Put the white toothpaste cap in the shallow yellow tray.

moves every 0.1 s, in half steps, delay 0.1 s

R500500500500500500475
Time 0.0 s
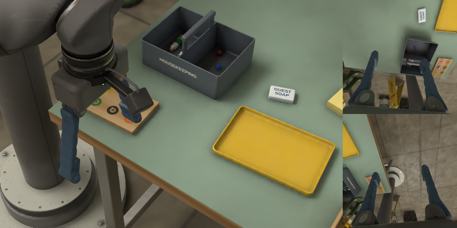C548 R474653371500600500442500419124e392604368 L541657487500600500441500419124e522606567

R501502516
R505506540499498498460
R510510571498498497460
R511516594497498495460
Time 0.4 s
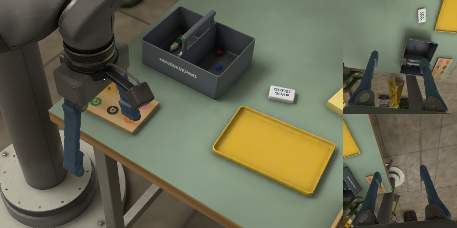C548 R475654377501600499442500418089e393604368 L541657487500600500442500419124e522606567

R511520609497498495461
R512524617497498495460
R515528621497498495467
R513530622498498494500e542518512
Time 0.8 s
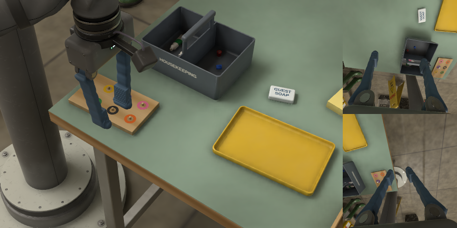C548 R477658396504600496443499418026e397605369 L541657487500600500442500419124e522606567

R513534622498496494500
R512538617498496494500
R513546615497496495500
R512552613497498495500
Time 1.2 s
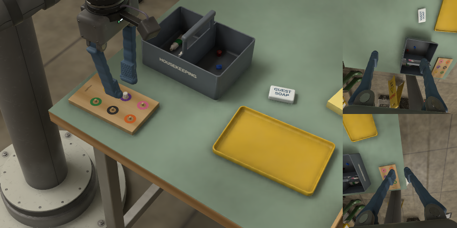C548 R478664417508600494445499417026e406608372 L541657487500600500442500419124e522605567

R512560610498498494500
R511568604498498494500e560548534
R510576593497496492500e551560536
R510582578
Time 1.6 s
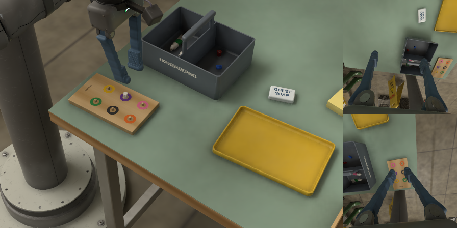C548 R480675435511599492446499416026e417615378 L541657487500600500442500419124e522605567

R508580558498496494500
R504572538498498494500
R503550522
R501528512
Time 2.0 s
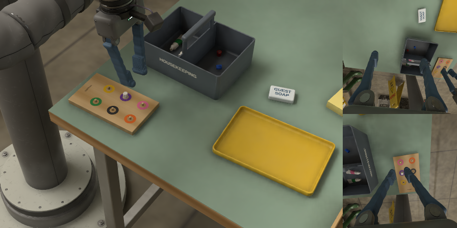C548 R481688443514599491447500415026e421624383 L541657487500600500442500419124e522605567

hold
hold
hold
R497500499
R486510497
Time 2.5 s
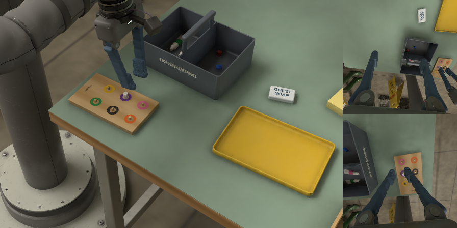C548 R481689444515599491447500415026e421625383 L541657487500600500442500419124e522606567

R474524498
R474540498
R483550500499498498500
R492546498
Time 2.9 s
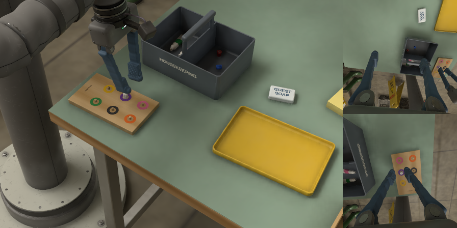C548 R478694443515599491447500415026e417629382 L541657487500600500442500419124e522606567

R496538501
R499526498
R500518500
hold
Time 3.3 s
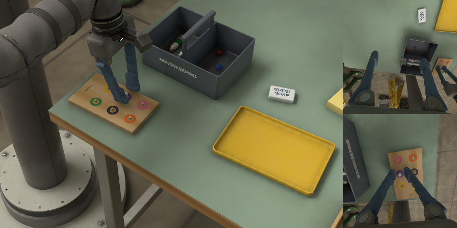C548 R477700443515598491448500415026e416632383 L541657487500600500442500419124e522606567

hold
hold
R500500500500500500474
hold
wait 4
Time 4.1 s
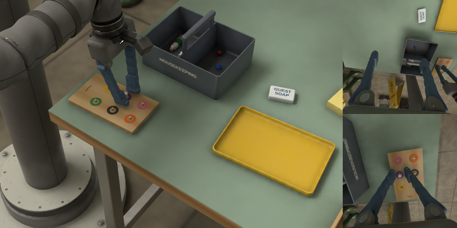C548 R477701443515598491448500415026e416633383 L541657487500600500442500419124e522606567

hold
hold
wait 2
R500500500
R500490500e503500501
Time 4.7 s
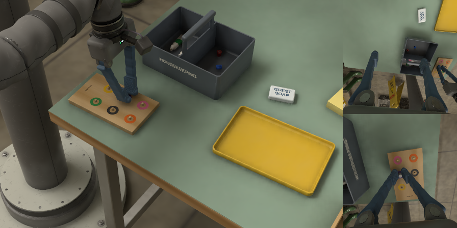C548 R477701443515598491448500415009e416633383 L541657487500600500442500419124e522606567

R498476501e504490499
R498452501e509472496
R500440500e514458493
R502450499e513464494
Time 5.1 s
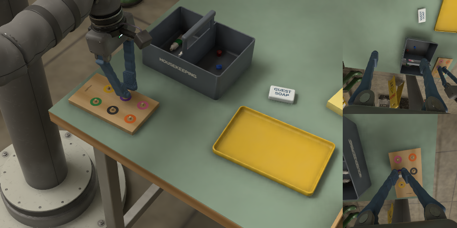C548 R477694443516598491448500415009e417629382 L541657487500600500442500419124e522606567

Re508480497
R500492500
hold
hold
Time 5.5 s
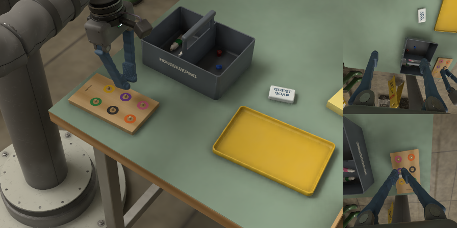C548 R477691443515598491448500415009e418626382 L541657487500600500442500419124e522606567

hold
R523498487
R548494475
R577492460500498500500
R595492452e527502518
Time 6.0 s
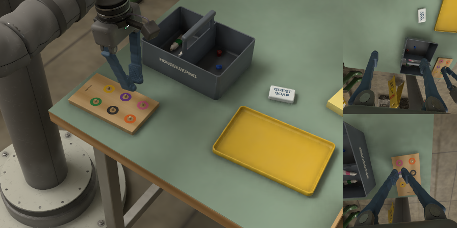C548 R483690440515598491448500415009e419626383 L541657487500600500442500419124e522606567

R608492446500496500500e533506524
R615494441
R616496440499496498500
R618498439
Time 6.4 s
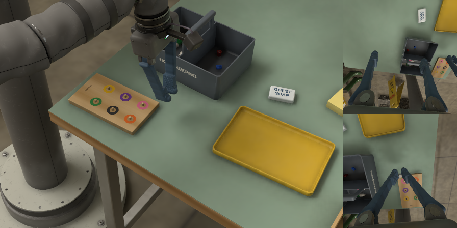C548 R503689431514599492449500414009e426626387 L541657487500600500442500419124e522605567

R619502440
R621506439498498497500
R618514439498496497500
R615524441
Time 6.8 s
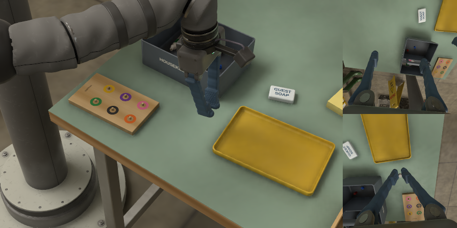C548 R524690421513599492451500413009e437626397 L541657487500600500442500419124e522605567

R596542449
R575554461498498497500
R546558476
R525552488498496497500
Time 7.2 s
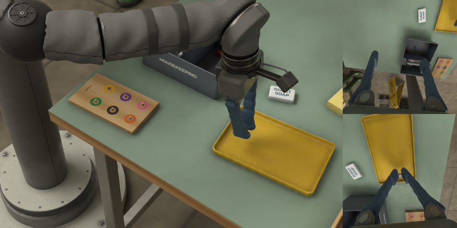C548 R538698414514599492452500412009e446628410 L541657487500600500442500419124e522605567

R511538495
R503526498
hold
hold
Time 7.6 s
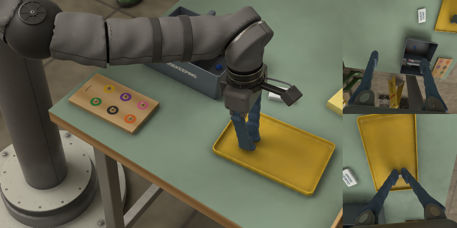C548 R539703413515598492453500412009e447630412 L541657487500600500442500419124e522606567

hold
R500504500500500500510
R500504500500500500508
hold
hold
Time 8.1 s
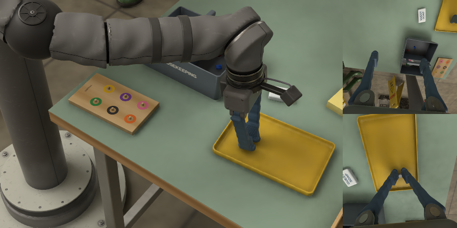C548 R539703413515598491453500412019e447630412 L541657487500600500442500419124e522606567

R498488501500500500511
R498466501
R498434501500500500538
R497404502
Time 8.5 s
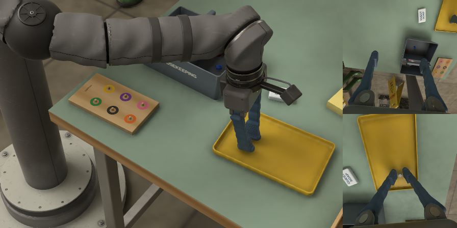C548 R539700413515598491453500412018e446628410 L541657487500600500442500419124e522606567

R493386505500500500540
R490380507501500502529
R491400504
R494440502
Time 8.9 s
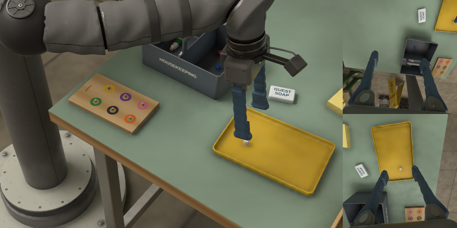C548 R538681414516598491453500412080e445620405 L541657487500600500442500419124e522606567

R497476502
hold
hold
hold
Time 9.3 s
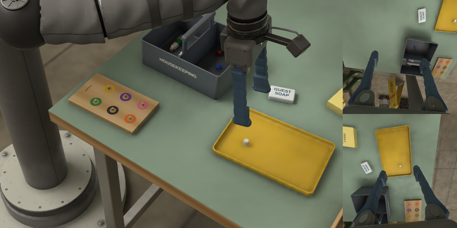C548 R537676414515599492453500412080e446618405 L541657487500600500442500419124e522606567

hold
hold
hold
hold
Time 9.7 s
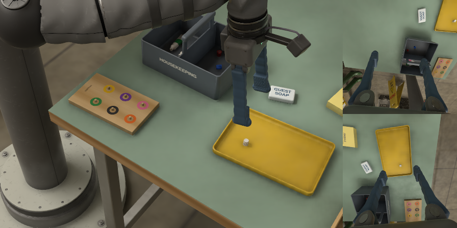C548 R537676414515599492453500412080e446618405 L541657487500600500442500419124e522606567

hold
hold
hold
hold
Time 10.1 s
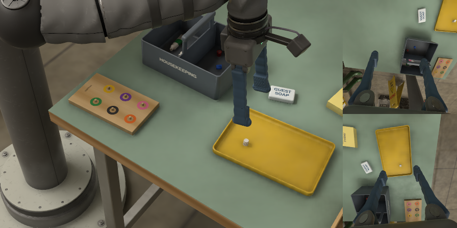C548 R537676414515599492453500412080e446618405 L541657487500600500442500419124e522606567

done
